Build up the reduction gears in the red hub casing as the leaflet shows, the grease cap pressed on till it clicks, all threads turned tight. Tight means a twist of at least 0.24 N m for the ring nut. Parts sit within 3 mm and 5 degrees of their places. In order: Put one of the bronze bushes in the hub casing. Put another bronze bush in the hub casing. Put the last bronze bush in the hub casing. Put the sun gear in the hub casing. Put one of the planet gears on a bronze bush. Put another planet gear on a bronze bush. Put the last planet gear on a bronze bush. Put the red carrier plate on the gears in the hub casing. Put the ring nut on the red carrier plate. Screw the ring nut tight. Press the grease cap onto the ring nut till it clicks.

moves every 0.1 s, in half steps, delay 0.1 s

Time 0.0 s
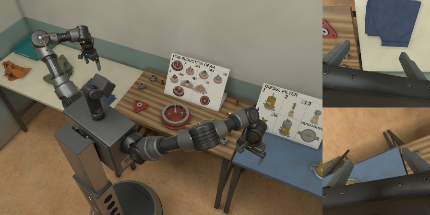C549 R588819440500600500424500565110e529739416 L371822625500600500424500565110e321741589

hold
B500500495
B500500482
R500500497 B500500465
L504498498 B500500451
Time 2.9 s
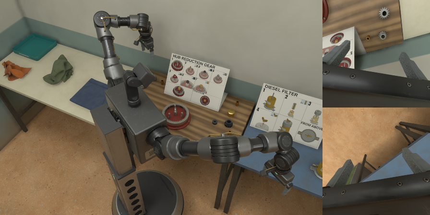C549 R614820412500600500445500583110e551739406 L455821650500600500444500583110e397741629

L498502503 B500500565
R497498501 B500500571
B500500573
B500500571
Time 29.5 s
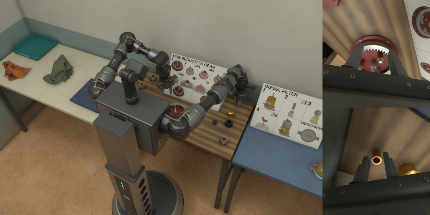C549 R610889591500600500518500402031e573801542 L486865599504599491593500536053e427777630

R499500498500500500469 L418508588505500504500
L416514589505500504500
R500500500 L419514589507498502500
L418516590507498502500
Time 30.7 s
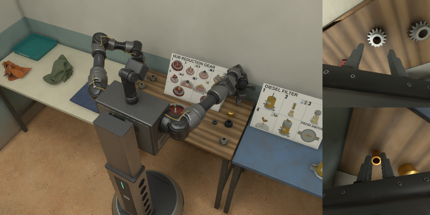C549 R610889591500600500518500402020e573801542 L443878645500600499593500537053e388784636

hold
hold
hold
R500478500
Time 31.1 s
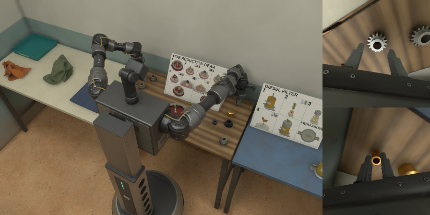C549 R610889591500600500518500402020e573801542 L442879645500600500593500538053e388785636

R498454497
R487426489
R471416474
R448428454
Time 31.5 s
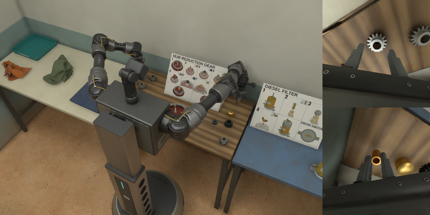C549 R609879590500600500518500402020e575795540 L442880645500600500593500538053e388785636

R425450436500502500500
R411474429500506500500
R405486431501510502500
R396492440500512503500e526484444
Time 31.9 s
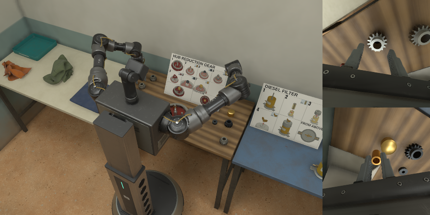C549 R592870576501600501514501401020e589782518 L442879645500600500593500538053e388785636

R390490452498514501500e507470470
R383488462497514502500e495470494
R380486472497514502500e490478510
R380484482500512503500e484482522
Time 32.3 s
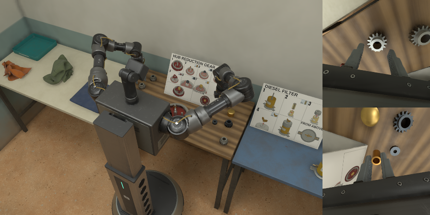C549 R570868568501600500505500400020e589777514 L442879645500600500593500538053e388785636

R381482486498512501500e472464536
R380482489498514501500e463464547
R378482490498514501500e458470554
R377484491498514501500e455480558
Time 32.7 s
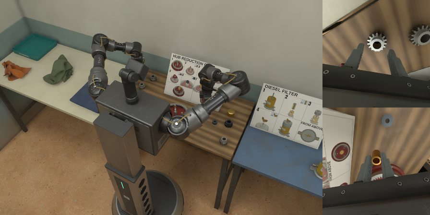C549 R547864566501600501496501400020e583770522 L442879645500600500593500538053e388785636

R378486490498514501500e447482564
R381490491498512501500e443484567
R384494491500510503500e437486566
R402506492e442498560
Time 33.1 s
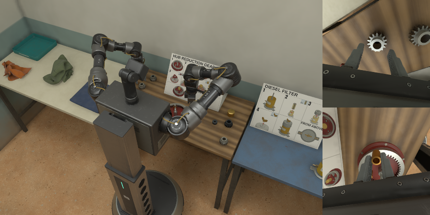C549 R524862564501600500488500401020e571767535 L442879645500600500593500538053e388785636

R425520493e454514552
R458528496498502501500
R483530497
R499520498
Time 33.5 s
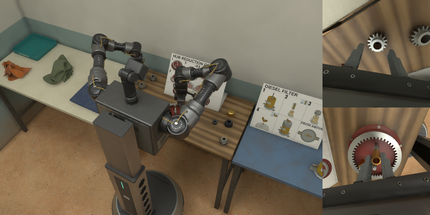C549 R514866563500600500486500401020e565770543 L442879645500600500593500538053e388785636

hold
hold
R500498500
hold
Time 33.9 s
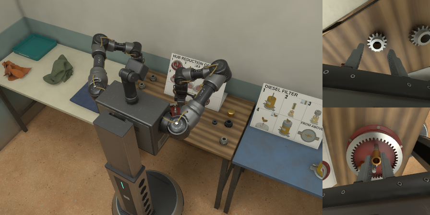C549 R514867563500600500486500401020e565771543 L442879645500600500593500538053e388785636

hold
hold
R502506499
R502512499
R502516499
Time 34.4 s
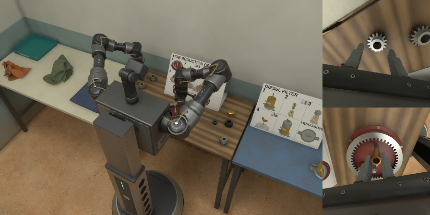C549 R514868563500600500486500401020e565772544 L442879645500600500593500538053e388785636

R502516499
hold
R500504500502500499500
hold
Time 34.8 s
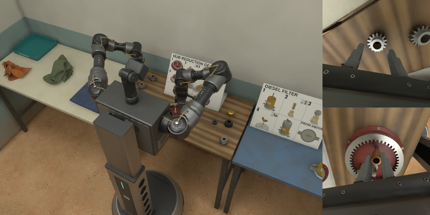C549 R514871563500600500486500401020e565774544 L442879645500600500593500538053e388785636

hold
hold
R500514500
R500528500
R500540500
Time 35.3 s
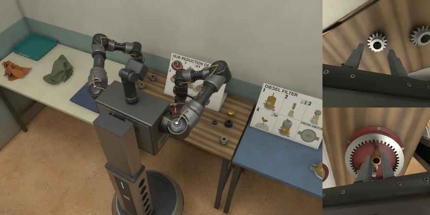C549 R514871563501600500486500401020e565775544 L442879645500600500593500538053e388785636

R500542500
R500538500
R502530499500500500511
R500518500
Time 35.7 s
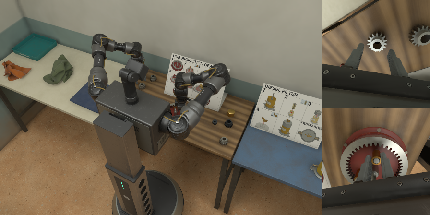C549 R514879563501600500486500401020e565782547 L442879645500600500593500538053e388785636

hold
hold
hold
hold
R504480499
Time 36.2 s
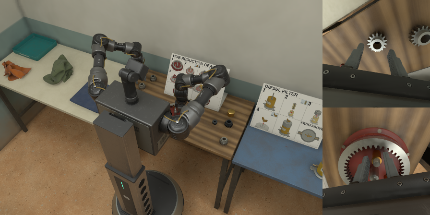C549 R514882563501600500486500401031e565784547 L442879645500600500593500538053e388785636

R513460498
R541448492e535450457
R573452484500498500525e553452434
R598464478
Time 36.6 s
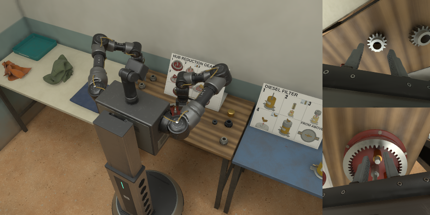C549 R519874562501600500486500401031e571776540 L442880645500600500593500538053e388785636

R609476477500498500500
R614488476500498500500
R615496477500496500500
R615500477
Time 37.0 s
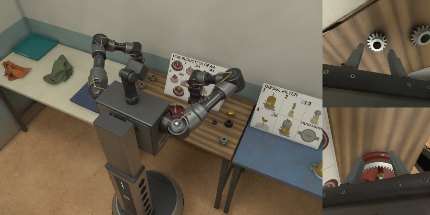C549 R538870558500600500488500401056e582774526 L443879645500600500593500538053e388785636

R613502479e543506416
R615506477499498498500e536506421
R615508477e531510425
R614510476500498500500e526516431
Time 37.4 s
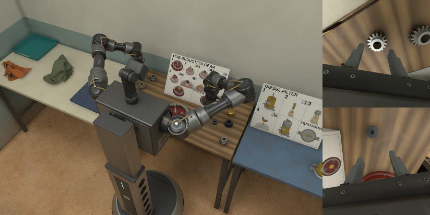C549 R563871553500600500490500401056e593777504 L442879645500600500593500538053e388785636

R611514478500498500500e522514439
R599522479
R583528484500498497500
R550530490
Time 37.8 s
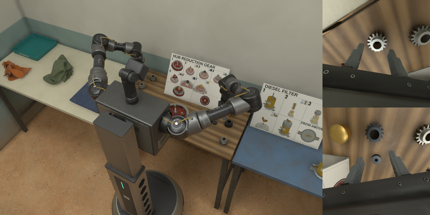C549 R584874549499600500491500400056e597780495 L442879645500600500593500538053e388785636

R525530497
R506520498
hold
hold
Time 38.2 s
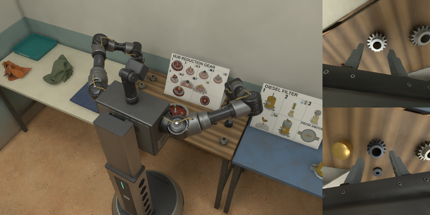C549 R589879548500600500492500400056e598783494 L442879645500600500593500538053e388785636

hold
hold
R500512500
R500526500
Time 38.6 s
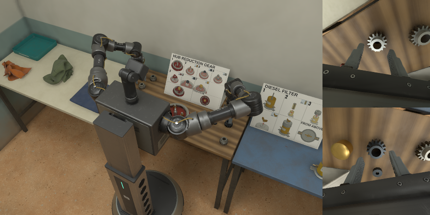C549 R589880548501600500492500400056e598783494 L442879645500600500593500538053e388785636

R500540500
R501544502500500500490
R500538500
R500526500
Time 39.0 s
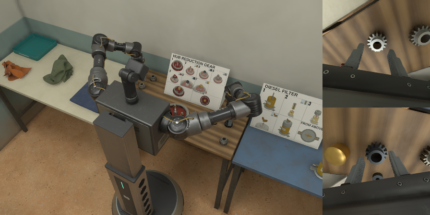C549 R589888548501600500492500400046e598788496 L442879645500600500593500538053e388785636

R500512500
hold
hold
R500500500500500500460
R500500500500500500460
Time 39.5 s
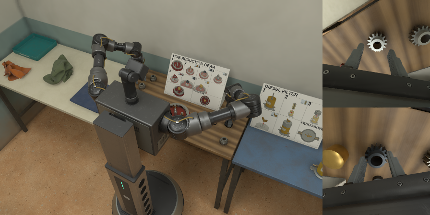C549 R589889548501600500492500400046e598789497 L442879645500600500593500538053e388785636

R499500498500500500460
hold
hold
hold
R497480500
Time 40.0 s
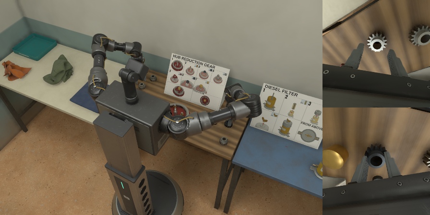C549 R589889548501600500492500400036e598789496 L442879645500600500593500538053e388785636

R491462502e498472494
R467448509e494462505
R439446515500498500500
R415448523500494500500
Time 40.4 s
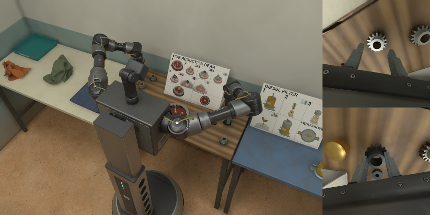C549 R583881550501600500492500400036e597784497 L443879645500600500593500538053e388785636

R403454524500492500500
R397458526500492500500
R396460524498492501500e471466561
R395460525500490503500e464464566
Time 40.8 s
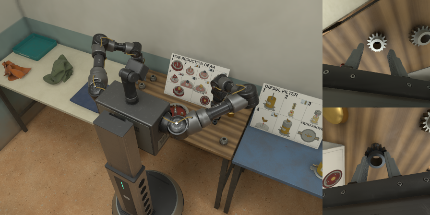C549 R564873554501600500497500400036e592778507 L442879645500600500593500538053e388785636

R395462525501490502500e460464567
R392464525500490500500
R393464527500490500500
R393464527498490501500
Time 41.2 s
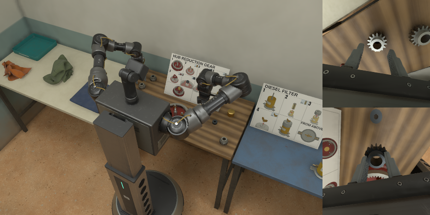C549 R543866559501600500504500400036e583771522 L442879645500600500593500538053e388785636

R393468524498492501500
R393470524500492500500
R393472524501490502500e425470567
R396474524501490502500
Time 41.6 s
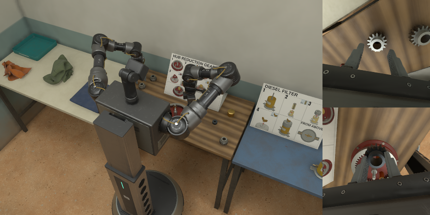C549 R522860564501600500510500401036e570766536 L442879645500600500593500538053e388785636

R401480524500492500500
R417494519500496500500
R439508515
R466518508
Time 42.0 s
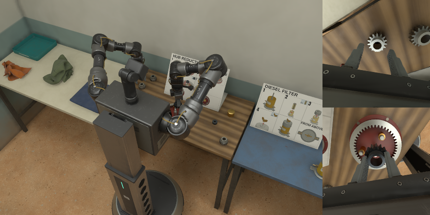C549 R505858568501600500514500401036e556764547 L442880645500600500593500538053e388785636

R488522501
R500516500
hold
hold
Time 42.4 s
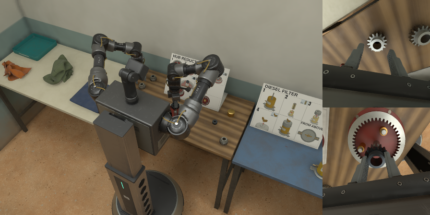C549 R504862568500600500514500401036e555767549 L443879645500600500593500538053e388785636

hold
R500508497
R500522497
R500534497
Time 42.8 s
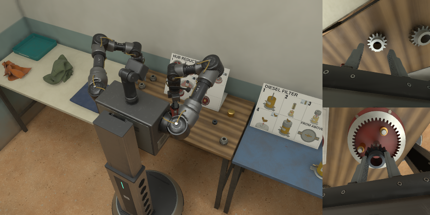C549 R503864568500600500514500401036e555769549 L442879645500600500593500538053e388785636

R500536500
R500536500
R500532500e499520508
R500524500
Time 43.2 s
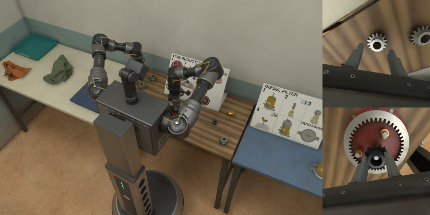C549 R504871568500600500514500401036e555774552 L442880645500600500593500538053e388785636

R499516498
hold
hold
hold
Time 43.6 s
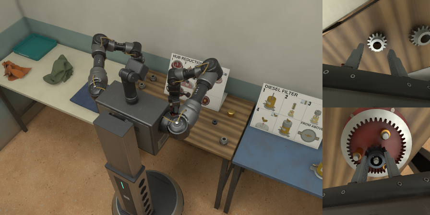C549 R503874568500600500514500401036e555776552 L442879645500600500593500538053e388785636

R502516499
R500534500
R500542500
R500536500500500500511
R500522500
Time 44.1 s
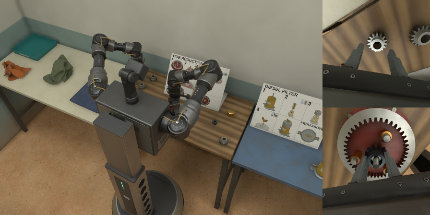C549 R503879568500600500514500401036e555781554 L442879645500600500593500538053e388785636

hold
R499500498
hold
hold
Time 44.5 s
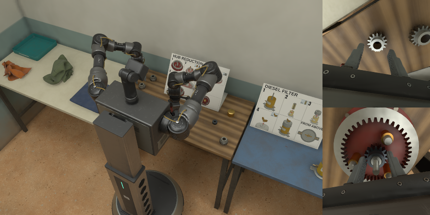C549 R503882568500600500514500401047e555783554 L442879645500600500593500538053e388785636

hold
R500480500 L502512499
R500456500 L503524500
R500434500 L503538500
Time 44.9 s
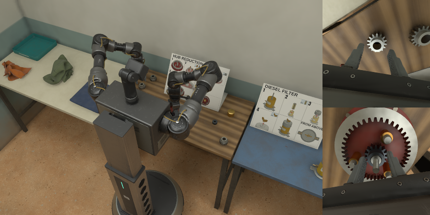C549 R503880568500600500514500401047e555782554 L443881645500600500593500538053e388785636

R505428496e508438477 L503540500500500500490
R523440483e521446467 L502536499
R544460465500500500508e544462455 L502524499
R568478447e566480441 L502512499
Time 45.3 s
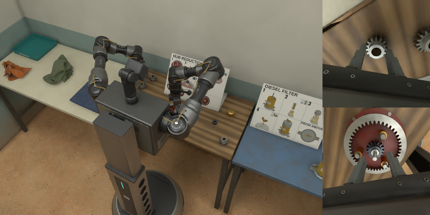C549 R507866565501600500514500401050e559770547 L443889645500600500593500538043e390791637

R585486437e578488427 L502504499
R592492432e583494417
R592496432e582500410 L500500500500500500460
R589498432e578504403 L500498500500500500460
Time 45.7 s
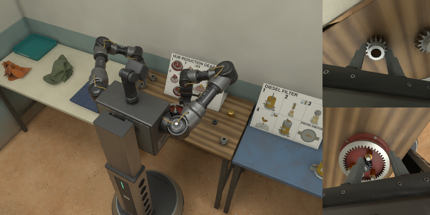C549 R525864553500600501514501401055e575768531 L443889645500600500593500537043e390791637

R591500431e575506395 L500498500500500500460
R591502431e569508387 L500500500500500500467
R592502432
R592504432
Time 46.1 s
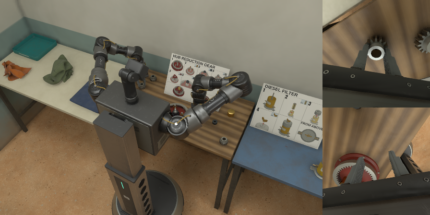C549 R543865539500600501514501401055e589770509 L443889645500600500593500538033e390791637

R592506432
R591510431
R590514434
R589522435e517538381
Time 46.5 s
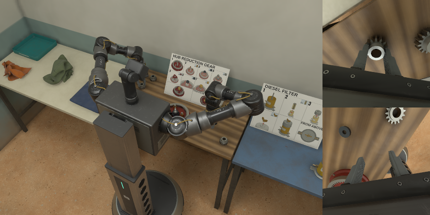C549 R561867526500600501514501401055e598777482 L443889645500600500593500537033e390791637

R584530438e508538392
R571542448
R553550461
R531546477
